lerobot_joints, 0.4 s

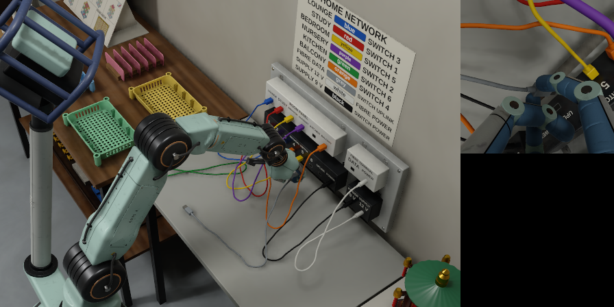R joints -1 17 96 9 28 -18, 601 34 118, 46 9 -89, 86 20 46, 20, tips 0 28 102, 12 0 143, -13 1 144. Torso joints 114. Base. Camera -269 -919 1465, 40 59 -70, 83 -56 1
{"j1.pos": -1.4, "j2.pos": 16.9, "j3.pos": 95.8, "j4.pos": 8.9, "j5.pos": 28.1, "j6.pos": -18.1, "grip.pos": 14, "thumb_x.pos": 0.0, "thumb_y.pos": 28.4, "thumb_z.pos": 102.0, "index_x.pos": 12.0, "index_y.pos": 0.2, "index_z.pos": 142.9, "middle_x.pos": -12.8, "middle_y.pos": 1.5, "middle_z.pos": 143.9, "t1.pos": 114.0, "forward.pos": 0.0, "left.pos": 0.0, "turn_left.pos": 0.0}

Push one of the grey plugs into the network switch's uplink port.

{"j1.pos": -2.2, "j2.pos": 22.4, "j3.pos": 88.2, "j4.pos": -7.8, "j5.pos": 29.1, "j6.pos": 9.6, "grip.pos": 13, "thumb_x.pos": 0.0, "thumb_y.pos": 28.5, "thumb_z.pos": 101.9, "index_x.pos": -11.2, "index_y.pos": -1.0, "index_z.pos": 129.2, "middle_x.pos": 11.2, "middle_y.pos": -3.2, "middle_z.pos": 129.4, "t1.pos": 114.0, "forward.pos": -0.1, "left.pos": 0.0, "turn_left.pos": 0.0}
